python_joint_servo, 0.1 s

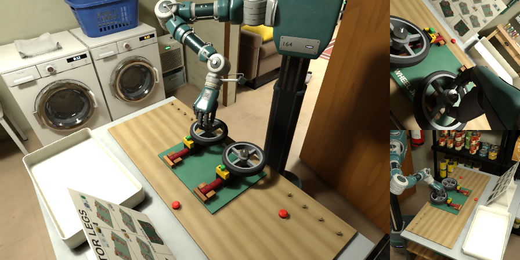R joints 84 75 -119 140 22 -66 91, 383 -215 106, -1 0 -100, 100 -9 -1, 32, tips 15 23 124, 24 70 125, 6 70 126, -10 41 63, -21 39 57. Torso joints 792. Base. Camera 1060 118 703, -67 -39 -64, -47 88 -5
arm.servo_j([1.470, 1.315, -2.078, 2.446, 0.378, -1.148, 1.586])
arm.gripper.move(0.032)
arm.move_thumb(0.015, 0.023, 0.124)
arm.move_index(0.024, 0.070, 0.125)
arm.move_middle(0.006, 0.070, 0.126)
arm.move_ring(-0.010, 0.041, 0.063)
arm.move_little(-0.021, 0.039, 0.057)
torso.move(0.792)
base.move(0.000, 0.000, 0.000)

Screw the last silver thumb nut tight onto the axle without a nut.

arm.servo_j([1.525, 1.441, -2.099, 2.380, 0.531, -0.778, 1.072])
arm.move_index(0.023, 0.070, 0.125)
arm.move_ring(-0.010, 0.041, 0.064)
arm.move_little(-0.021, 0.039, 0.058)
